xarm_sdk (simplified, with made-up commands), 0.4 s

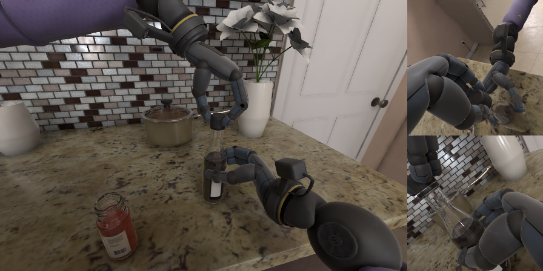R 465 163 83, -13 97 -22, 99 14 0, 39, tips 17 10 106, 26 65 107, 7 65 107. L 463 165 185, 0 0 -100, -27 96 0, 19, tips 17 -23 105, 26 -57 106, 7 -57 106. Camera 224 49 275, 77 47 -43, 52 -86 0
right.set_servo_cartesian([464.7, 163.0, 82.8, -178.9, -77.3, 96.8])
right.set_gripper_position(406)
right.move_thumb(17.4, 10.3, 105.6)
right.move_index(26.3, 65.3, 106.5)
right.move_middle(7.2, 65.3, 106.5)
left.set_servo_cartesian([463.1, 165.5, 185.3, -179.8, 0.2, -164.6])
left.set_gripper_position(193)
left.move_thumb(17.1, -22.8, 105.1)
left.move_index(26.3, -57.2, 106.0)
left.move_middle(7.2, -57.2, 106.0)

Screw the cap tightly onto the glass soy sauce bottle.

right.set_servo_cartesian([464.5, 162.8, 82.7, -178.7, -77.3, 96.7])
right.set_gripper_position(257)
right.move_thumb(18.0, 33.1, 101.6)
right.move_index(26.3, 49.8, 102.4)
right.move_middle(7.2, 56.8, 104.4)
left.set_servo_cartesian([461.7, 164.8, 184.8, -180.0, 0.7, -202.9])
left.set_gripper_position(39)
left.move_thumb(18.0, -41.9, 99.0)
left.move_index(26.3, -42.7, 100.2)
left.move_middle(7.2, -49.7, 103.2)
